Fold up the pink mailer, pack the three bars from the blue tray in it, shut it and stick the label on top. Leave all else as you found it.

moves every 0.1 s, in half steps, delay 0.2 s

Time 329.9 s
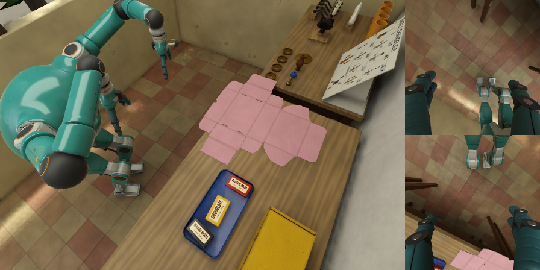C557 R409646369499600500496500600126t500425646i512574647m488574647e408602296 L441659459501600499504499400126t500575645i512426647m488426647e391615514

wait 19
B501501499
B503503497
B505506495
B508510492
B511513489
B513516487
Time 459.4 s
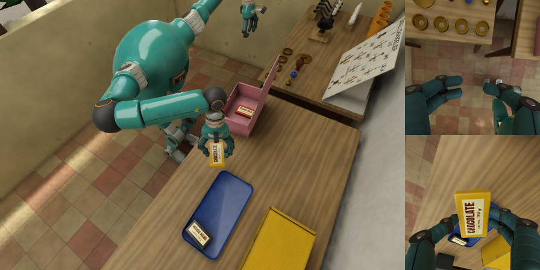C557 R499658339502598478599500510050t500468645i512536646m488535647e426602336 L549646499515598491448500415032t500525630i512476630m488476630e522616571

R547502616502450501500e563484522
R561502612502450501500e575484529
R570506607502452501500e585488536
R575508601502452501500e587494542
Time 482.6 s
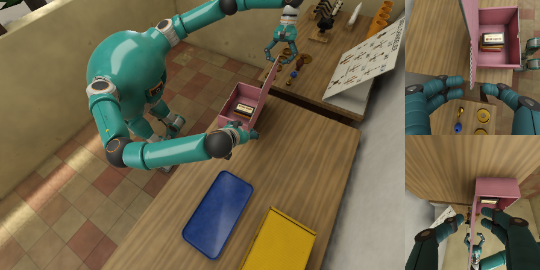C557 R527648351544565562413512548026t500478645i512521646m488520647e430626319 L568642427490591459413512548025t500521629i512479630m488479630e522611500

R512520520t500504500i500496500m500495500 L496528486t500498500m500505500
R506512510t500504500i500496500m500495500 L497516494t500498500i500504500m500505500
Rt500504500i500496500m500495500 Lt500497500i500505500m500505500
R502500501t500504500i500496500m500495500 Lt500496500m500505500
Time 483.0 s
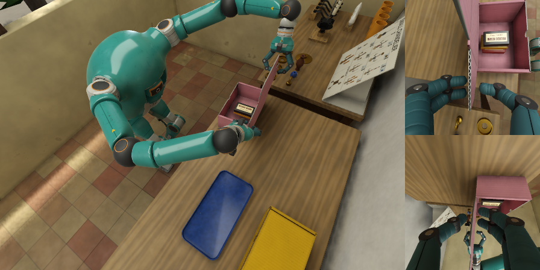C557 R531652355544565562413512548016t500483645i512517646m488515647e432629321 L568648424490590458413512548017t500518630i512484630m488485630e523612501

Rt500504500i500496500m500495500 L500500500t500496500i500505500m500505500
Rt500504500i500496500m500495500 Lt500496499i500505500m500505500
Rt500504500i500495500m500495500 Lt500496499i500505500m500505500
R497500501503504499500t500504500i500495500m500495500 L500500500500498500500t500496500i500505500m500505500
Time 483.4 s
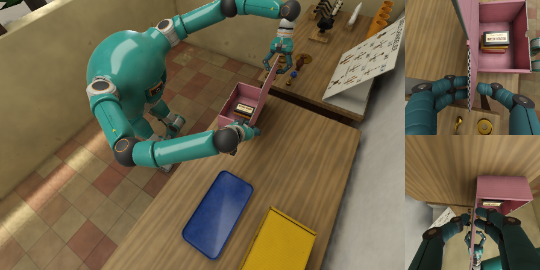C557 R531652355544565562413512548006t500487645i512512646m488509647e433629321 L568648424490590458413512548007t500514630i512490630m488491630e523612501

R494500503503516499500t500504500i500495500m500500499e470490484 L494500503500486500500t500496500i500505500
R486500509503530499500t500499500i500495500 L487500507497470501500t500501500i500501500m500501500
R478500516504544497500t500504498i500497499m500494498 L478500507494454503500t500496497i500503497m500504497
R474500523506554497500t500513494i500492496m500487495 L474502506494446503500t500491493i500507495m500508494
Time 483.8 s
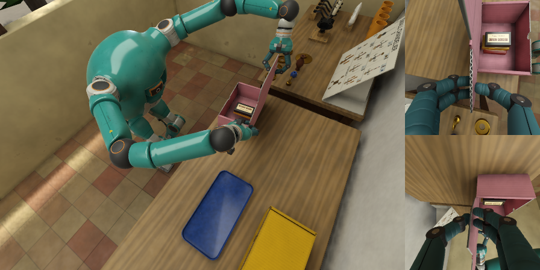C557 R530652356551564557420512558001t500490646i512508647m488508647e427627318 L567648424495590457408513538000t500511630i512493631m488494631e522612505

R478500524506552497500t500521489i500488493m500481492e443448488 L475500505494448503500t500487492i500509494m500511493
R484498526506544497500t500523487i500487493m500481491 L477498501494454503500e483486536
R487498525505542498500 L479498498494456503500i500509495m500511494e486486526
R489498526505540498500 L480496494495458502500e490490519
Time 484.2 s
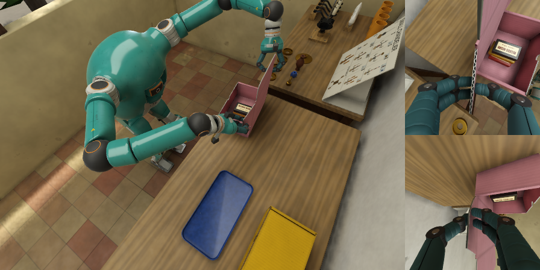C557 R525653360571561536447511584000t500491645i512505645m488506646e414618314 L562648426509588454401511500000t500510628i512495629m488495630e518610516

R492500528506540497500e509492505 L480498494496458503500e492490511
R495498527506542497500e523516503 L479498493496458503500e492486507
R497500530506550497500e543518509 L477498488495452502500
R501498537508560498500e570506526 L474498484494442503500
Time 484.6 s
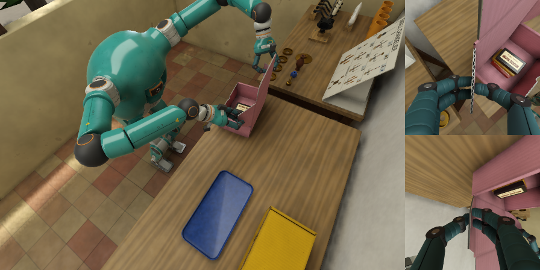C557 R523653365579559515475508597000t500491645i512505645m488505646e414615315 L558648425522587456405508468000t500509628i512494630m488495630e516607520

R504498539509564496500 L474498481492436502500
R508498540507566495500 L476498481492434502500
R510498537507564495500 L480496478494438503500
R513498532506558497500 L483498477494442503500
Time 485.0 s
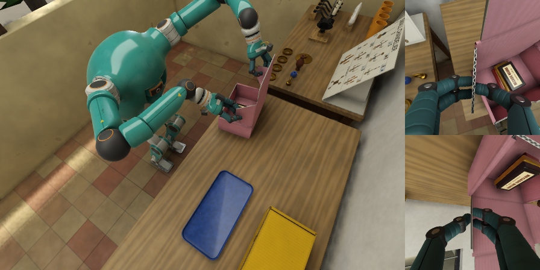C557 R523653372580557481521503598000t500491644i512506645m488505646e432616323 L553648422538586465429503429000t500509629i512494630m488495630e516604516

R510500528504550497500e578482578 L484500480495450502500
R507504524504542497500e560478570 L485502485497460501500
R500508516500526496500e539498546 L488506493495476497500
R495514509495510493500e518510517 L488512501493492492500
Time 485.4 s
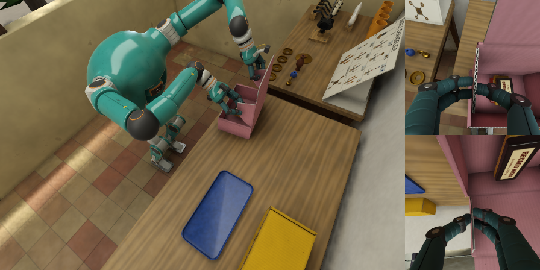C557 R525653377570556455555498584000t500492644i512506646m488505647e448613338 L550649419547586478460499408000t500509629i512495630m488495630e517601507

R498520499489498483500 L496518503492502482500
R507526490484494475500 L507524499489508474500
R521530482482492474500 L522528493488510471500
R533530477482492474500 L533530488488510471500e505520512
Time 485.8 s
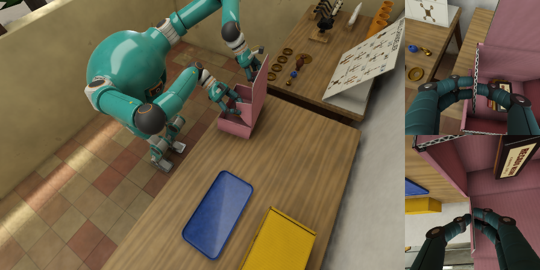C557 R525656377575543451556497583000t500492644i512507646m488505647e450616340 L549651419558577473461497408000t500510629i512495630m488495630e517602510

R542530472484494475500 L541530483487508473500e507520504
R547528471483494477500e506544497 L545528479489506474500e508514502
R545524472485496481500e505538496 L545526479491504479500e513526489
R541520474488496484500 L543524480493504483500
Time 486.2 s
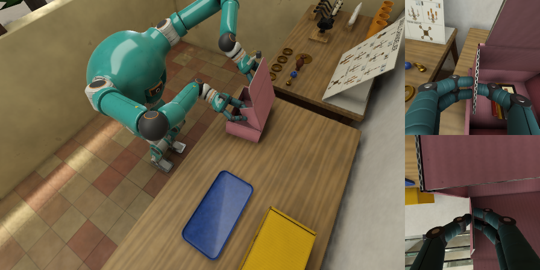C557 R533661372584522451551498586000t500492644i512507646m488505646e451624339 L556655416570560463455498411000t500510628i512495629m488495630e518606511

R534512479492498489500t500520489i500484493 L535518485495502488500
R523508487496498495500 L528514490498500492500
R513502493496500498500 L517510493
hold
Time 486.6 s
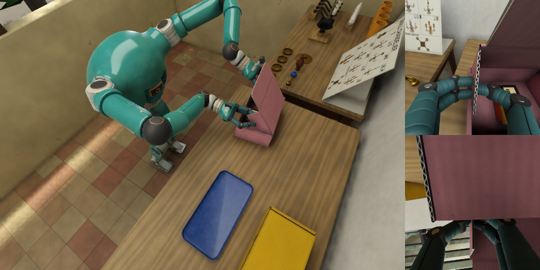C557 R540664368587511452549499587000t500492644i512507646m488505646e452628338 L563658412575552459453498412000t500510628i512495629m488494630e520610509

R503500499500500500500
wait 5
R503500499
hold
hold
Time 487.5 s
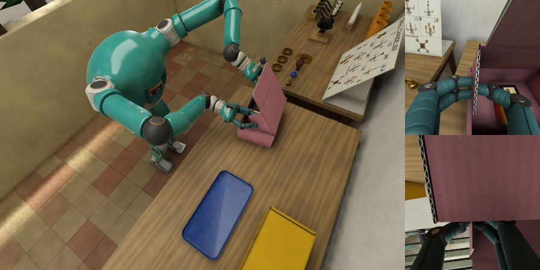C557 R540664367587511452549499587000t500492644i512507646m488505646e452628339 L563658412576551459453498412000t500510628i512495629m488494630e520610509

L504506500t500489493i500508496
Lt500495497i500504498m500505497
Lt500501500i500499500m500500501
L496502503t500502500i500498500m500498500
L468490508500494500500t500503500i500497500m500497500
Ri500484491 L440472515503492499500t500504500i500496500m500496500
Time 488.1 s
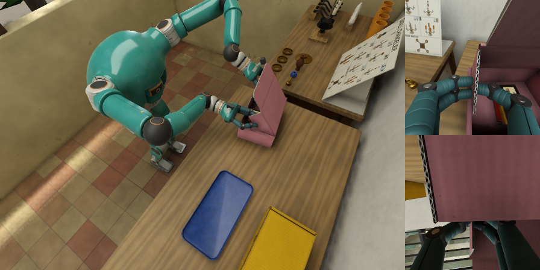C557 R540664367587511452549499587000t500492644i512507646m488505646e452628339 L563658412575551459453498412001t500511629i512493630m488493631e520610509

L433448528508508498500t500509500i500489500m500489499
R500502500 L444430541514528499500t500516502i500484500m500483499e463466578
L462420550521544500500t500517502i500479500m500479500e450474607
L475418548523554499500i500486500m500486500e445490607
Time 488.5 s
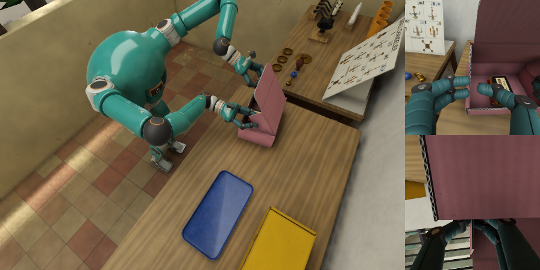C557 R540664367587511452549499587000t500492644i512507646m488505646e452628338 L550648418573553457447504415021t500521629i512483630m488483630e516605517

L486422531522558498500i500493500m500493500
L496424512522558498500m500498500
L507426490524560497500
L513430471524560497500t500499499
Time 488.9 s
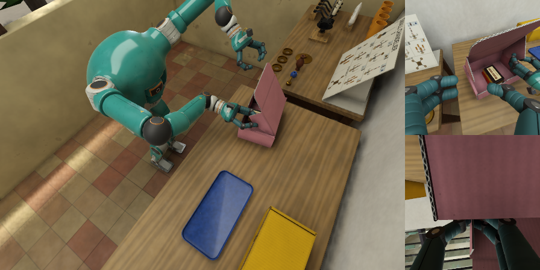C557 R540664367587511452549499587000t500492644i512507646m488505646e452628339 L545631425552560440418517446046t500533631i512469630m488469630e507604534

L520434454524560497500t500499499
L522438442524562497500
L521458423522560498500
L519482401518552496500
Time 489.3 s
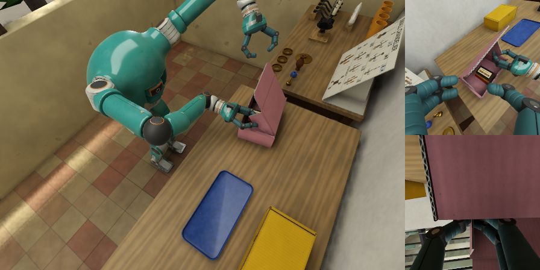C557 R540664367587511451549499587000t500492644i512507646m488505646e452628339 L548616415524571434404525492046t500532630i512469630m488469630e511599521

L515504388515542497500
L512522384513532498500
L512530393509524496500
L511526404506520497500
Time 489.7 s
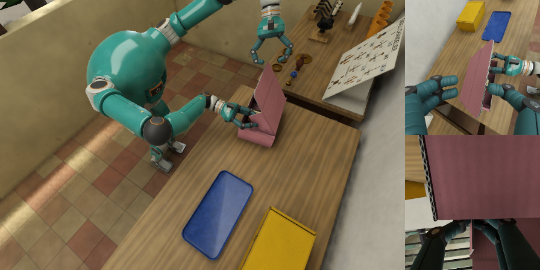C557 R540664367587511451549499587000t500492644i512507646m488505646e452628339 L551616392503579439407524527046t500532630i512469630m488469630e517597490

L508520416506518497500
L505514448504510497500
L502504483501502498500
hold
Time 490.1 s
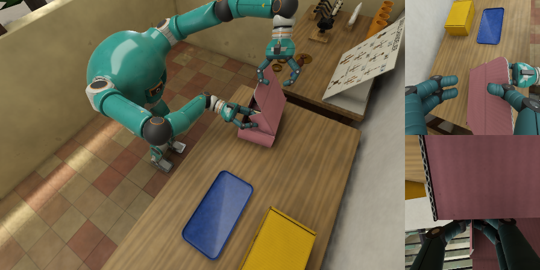C557 R540664367587511452549499587000t500492644i512507646m488505646e452628339 L552621374496582443412524541046t500532630i512469630m488469630e514601465

L504500502
L503500499500500500500
hold
L500500500
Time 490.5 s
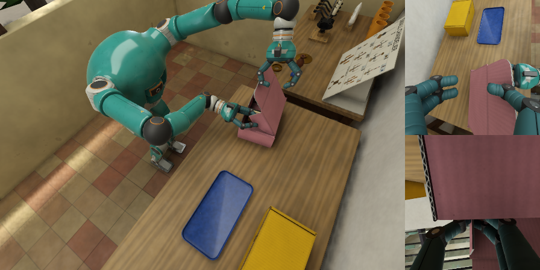C557 R540664367587511451549499587000t500492644i512507646m488505646e452628339 L552621375497582443412524540046t500532630i512469630m488469630e514601465

hold
hold
L494508508500498500500
L483518516
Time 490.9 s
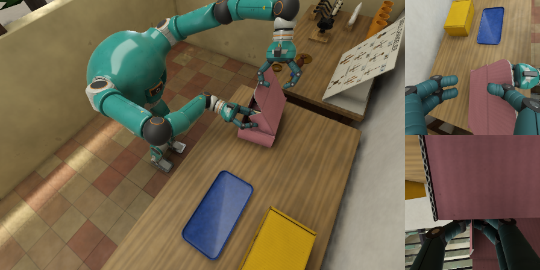C557 R540664367587511452549499587000t500492644i512507646m488505646e452628339 L552621375497582443412524540046t500532630i512469630m488469630e514601465

L479522518
L479522514
L476526510501500503500t500501500
L474532511
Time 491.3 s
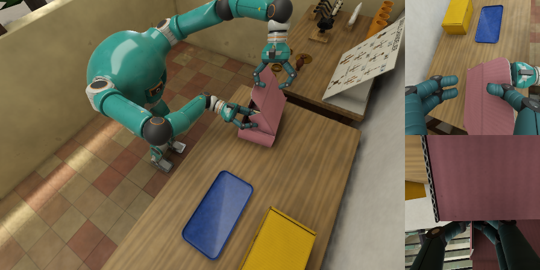C557 R540664367587511452549499587000t500492644i512507646m488505646e452628339 L548625378497582443411525539045t500531629i512469630m488469630e517601474

L476538510501500503500t500502500
L482542508
L488542505e508510520
L496540503501500503500e506510510
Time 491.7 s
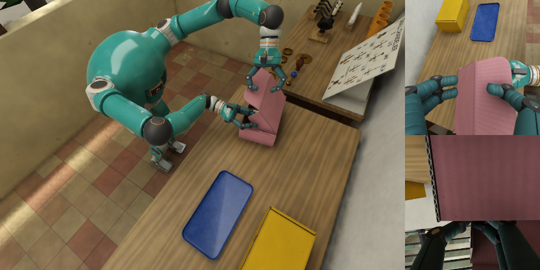C557 R540664367587511452549499587000t500492644i512507646m488505646e452629339 L543632380496582443411522539045t500531629i512469630m488469630e519603480

L500536500502500505500e505510498
L504536497503502506500
L506538497504502509500t500502501
L509540496506500510500t500503502
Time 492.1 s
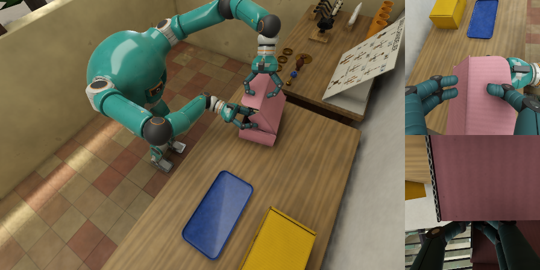C557 R540664367587511452549499587000t500492644i512507646m488505646e452629339 L543638380493583444410519540045t500531628i512469630m488469630e520605481

L512536495508500511500
L512534495507500513500t500504503
L514528494505500512500t500503503
L513524493505500507500
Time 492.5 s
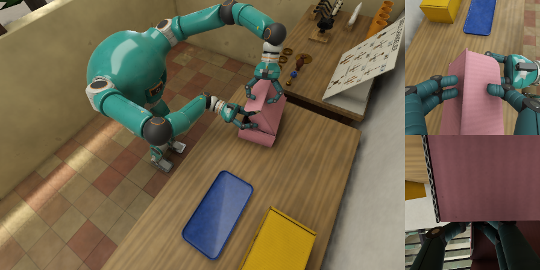C557 R541664367587511451549499587000t500492644i512507646m488505646e452628339 L545645379485584448409508540047t500532629i512469630m488468630e521609476

L513522493503500504500t500501502m500502500
L512520495
Lt500498500i500501500
Lt500495499i500503500m500504500
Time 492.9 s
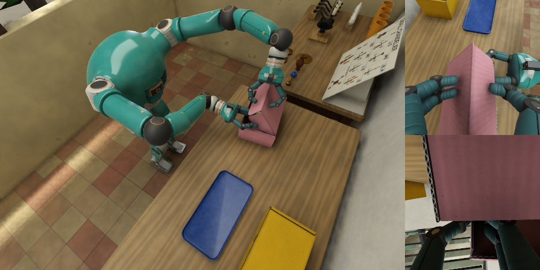C557 R541664367587511451549499587000t500492644i512507646m488505646e452628339 L547648378481584450409504541050t500535631i512469630m488467630e520612471

hold
Rt500519490i500484492m500482490
Rt500516493i500487494m500485493
Rt500506498i500495498m500494498
Rt500499500i500501500m500501500
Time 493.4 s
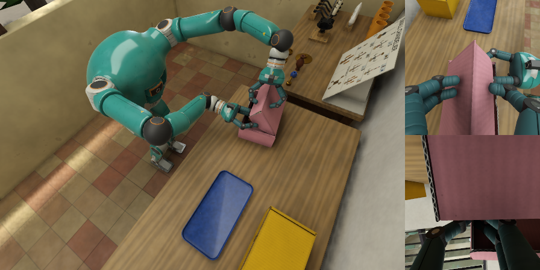C557 R540664367587511451549499587000t500491645i512507646m488505647e452628339 L547648378482584450409505541048t500534631i512472630m488467631e520612471

Rt500498500i500502500m500502500
Rt500497499i500503499m500503499 Lt500495498
Rt500497499i500504499m500504499
Rt500494500i500506501m500509500
hold
Rt500496501i500504501
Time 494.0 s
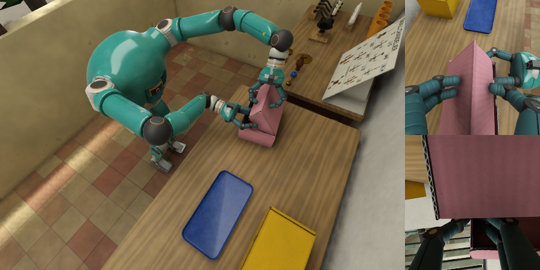C557 R540664367587511451549499587006t500487644i512511645m488509646e452628339 L547648378482584449409505541048t500534630i512472630m488467630e521612471

Rt500497500
Rt500498500
Rt500499500
R499502502
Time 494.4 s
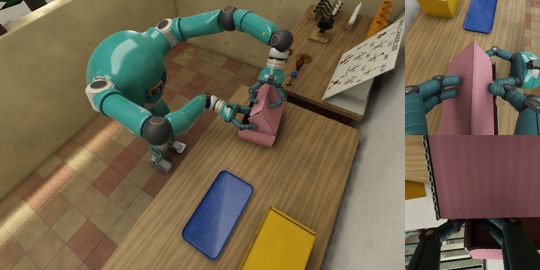C557 R540664367587511451549499587018t500480645i512516646m488516647e452628339 L547648378482584449409505541047t500533630i512472630m488467630e521612471

Rt500501500
R496500503
R468496508500496500500t500502500
R440494511500490500500t500503500
